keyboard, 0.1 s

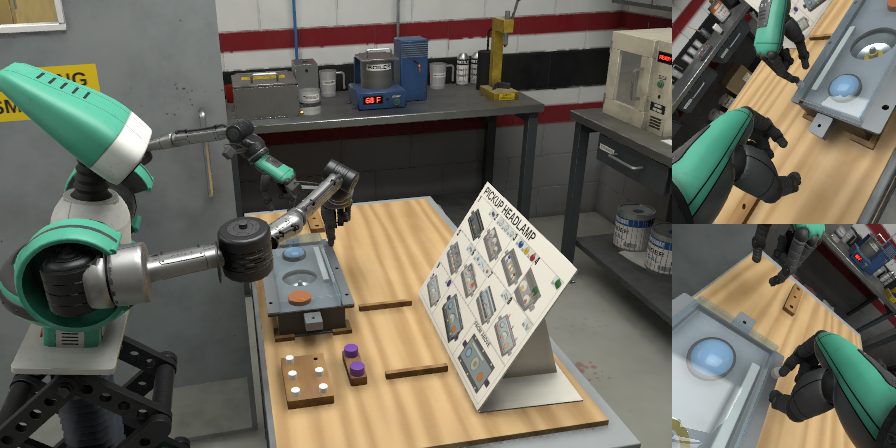R -35 665 1449, -1 100 1, -13 -1 99, 10, tips 15 29 124, 15 65 125, 6 43 71, -10 40 64, -22 40 57. L -165 636 1582, 1 100 0, -94 1 34, 22, tips 15 -21 124, 15 -73 125, 6 -43 74, -10 -40 66, -21 -39 59. Base. Camera 773, -1 40 92, 100 3 0

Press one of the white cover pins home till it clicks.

R> f4
